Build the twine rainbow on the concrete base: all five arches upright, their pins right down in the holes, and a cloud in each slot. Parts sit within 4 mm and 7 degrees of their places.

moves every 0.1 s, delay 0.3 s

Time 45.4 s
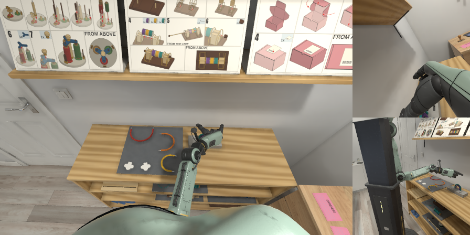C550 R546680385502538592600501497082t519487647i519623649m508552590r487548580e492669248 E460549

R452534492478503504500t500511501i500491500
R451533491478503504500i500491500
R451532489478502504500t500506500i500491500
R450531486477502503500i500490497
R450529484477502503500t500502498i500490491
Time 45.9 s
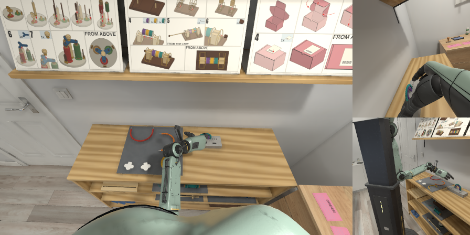C550 R525697381504565576599504491064t519499649i519612650m508552590r487548580e490669251 E460549

R450527483477502503500t500505500i501490487
R449525480477502503500t500507499i502491484
R449523478477503503500t500509495i502491490
R451522478475503503500t501510487i502492495
R456522479475502503500t502511482i501491499
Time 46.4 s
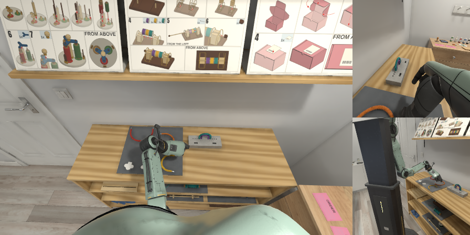C550 R497714370504590543599504484047t520507649i520593638m508552590r487548580e485667262 E460549

R471520486480502503500t502510486i501495500
R487516494487502503500t501510493i501495500
R496510499492501503500t500510498
R499505500496500502500t500507499i500498500
R500502500498500501500t501503500
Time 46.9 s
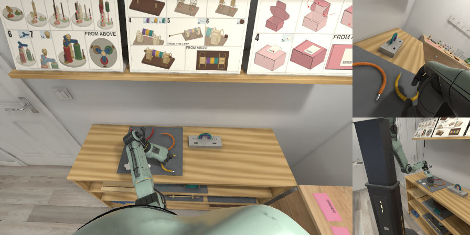C550 R476726358502600506597499478023t522524630i523581631m508552590r487548580e475661277 E460549

Rt501501500
hold
Rt500501499i501497499m500500499r500500499
R500500500i500499500m499500500r500501500
Rt500501500i500501500
